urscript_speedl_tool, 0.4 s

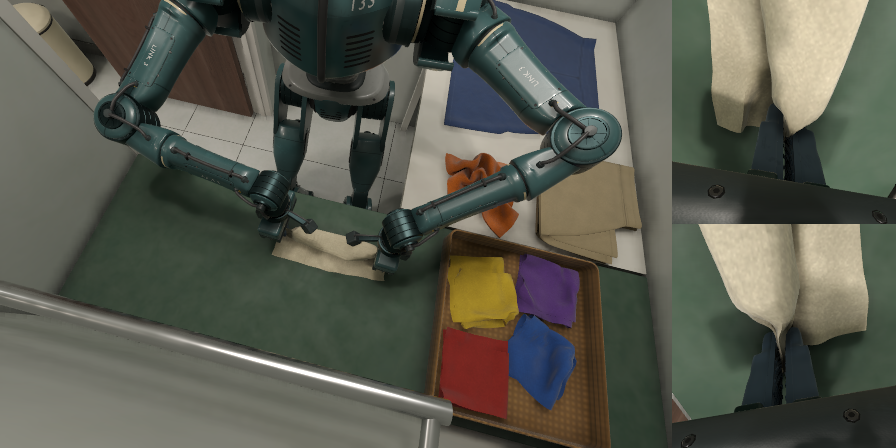R -99 732 261, 0 100 -1, -29 -1 -96, 5. L 147 733 193, 1 100 0, 29 -1 96, 4. Base. Camera 1530, 4 93 36, 100 -5 0

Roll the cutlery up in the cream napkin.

speedl(in_tool([0.001, 0.000, -0.001, -0.01, -0.02, 0.00]), a=5) # right
rq_move(243) # right
speedl(in_tool([0.000, 0.001, -0.001, 0.00, 0.00, 0.00]), a=5) # left
rq_move(245) # left
set_base([0.000, 0.000, 0.000])
